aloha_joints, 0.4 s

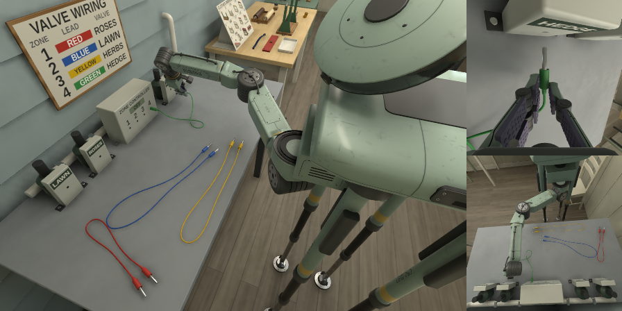R joints 59 103 -96 60 74 -89 -1, 803 -444 74, 4 -50 -87, -1 -87 50, 13. Torso joints 591. Base. Camera 257 482 726, 20 -66 -72, -95 -32 3
[1.038, 1.798, -1.671, 1.040, 1.294, -1.558, -0.012, 0.11, 0.591, 0.000, 0.000, 0.000]

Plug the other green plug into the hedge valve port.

[0.972, 1.784, -1.673, 0.934, 1.280, -1.548, -0.048, 0.06, 0.591, 0.000, 0.000, 0.000]
